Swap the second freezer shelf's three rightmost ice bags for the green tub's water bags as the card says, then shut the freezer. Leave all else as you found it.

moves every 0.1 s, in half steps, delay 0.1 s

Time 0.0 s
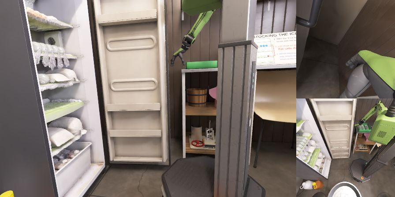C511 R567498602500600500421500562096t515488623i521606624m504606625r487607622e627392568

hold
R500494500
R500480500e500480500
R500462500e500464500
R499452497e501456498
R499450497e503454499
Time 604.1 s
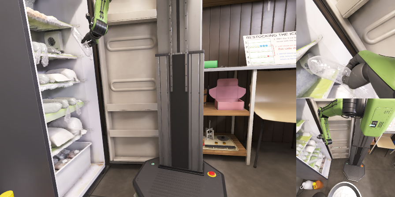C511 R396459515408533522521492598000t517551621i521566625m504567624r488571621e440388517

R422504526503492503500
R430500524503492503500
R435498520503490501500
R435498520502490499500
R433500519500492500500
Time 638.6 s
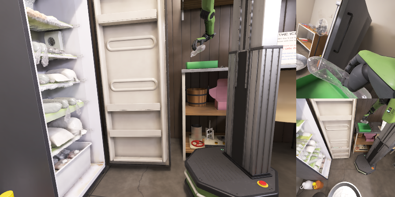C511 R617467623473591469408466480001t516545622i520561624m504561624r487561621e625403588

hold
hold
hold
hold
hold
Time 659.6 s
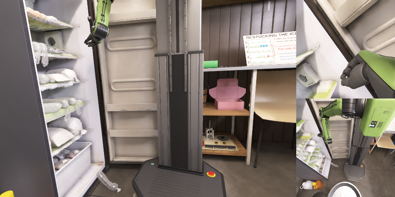C511 R401454524410526534530481593000t514543624i521554626m504552625r487553622e442389519

Rt501504499i500498499m500498500
Rt501503499
hold
hold
hold
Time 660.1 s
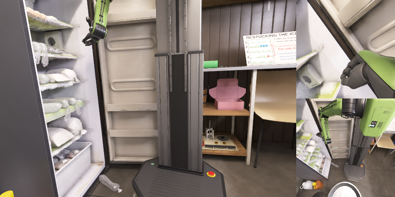C511 R400454524410526534530480593000t514544624i522554626m504552626r487551622e442389519

hold
R504526501495508497500
R511556501488514495500t501498500i500502500m500504500r500505501
R515582502483520493500t500481502i500514501m499518501r499520502
R517592501484522490500t501472502i501525501m500530501r499530501
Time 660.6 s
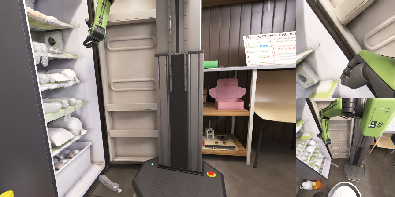C511 R402464525414531540538486592001t515541624i522557626m503556626r487557623e447397519

R518598498486522488500t500468501i499527500m501530500r500530499
R520600498486520488500t500477499i499520499r501519498
R520600498487518485500
R520600498489518485500
R522598497490516482500r500501500
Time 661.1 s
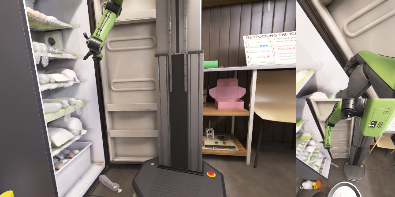C511 R406487525425544550551490585062t515508625i521585626m504586626r487586622e456416510

R522598495490514482500i500501500
R524598495490512480500
R524598495488510481500
R525598494487508479500
R525596494485506479500
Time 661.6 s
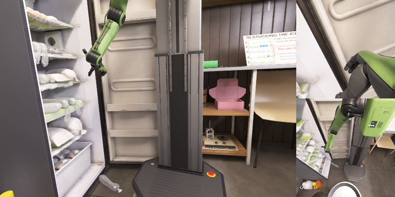C511 R412513525440560553559489580064t515507625i521587626m504586626r487587622e461431494

R525584492486502481500
R521566493486500483500
R513538496491498490500
hold
hold
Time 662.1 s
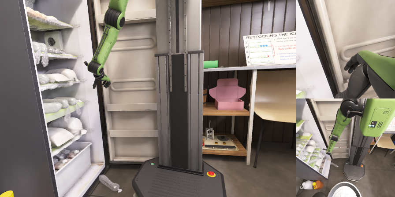C511 R417530524449572547558489580064t515507625i521587626m504586626r487587622e461436481

R500502500
hold
R499500498
hold
R500502500
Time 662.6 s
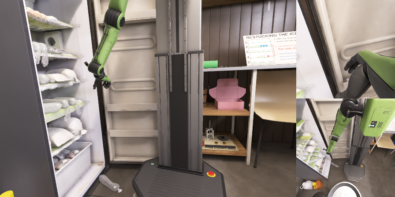C511 R417530523449572547559489580064t515507625i521587626m504586626r487587622e461436481

R500508500e499510498
R500516500e500518500
R500524500e500526500
R500530500e499530498
R500538500500500500500e499538498
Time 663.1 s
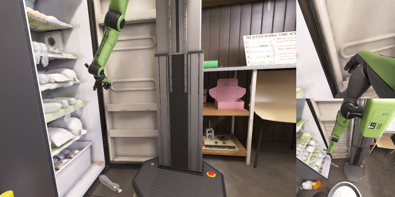C511 R417535524449572547559489580064t515507625i521587626m504586626r487587622e461441481

R500544500e499544496
R500548500e498546492
R500554500e495548485
R500556500e495550483
R501554497e497548490
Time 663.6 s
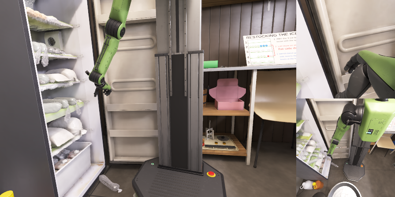C511 R417548524450573547559489580064t515507625i521587626m504586626r487587622e460453479

R499550498e499546496
R500550500e499546496
R500548500e499546498
R500552500e499548496
R500550500e499546496
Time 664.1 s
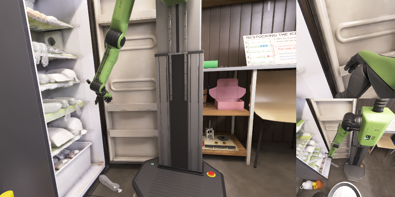C511 R417559523450573547559489580064t515507625i521587626m504586626r487587622e460466478

R500550500e499546498
R500550500e499546498
R500550500e499546498
R499550498e499546496
R500548500e501546502
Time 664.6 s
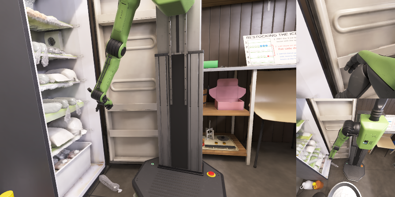C511 R417572523450573546559490580064t515507625i521587626m504586626r487587622e460478478

R500548500e500546500
R500550500e499546498
R500552500e498546494
R500552500e499546496
R500548500e501546502
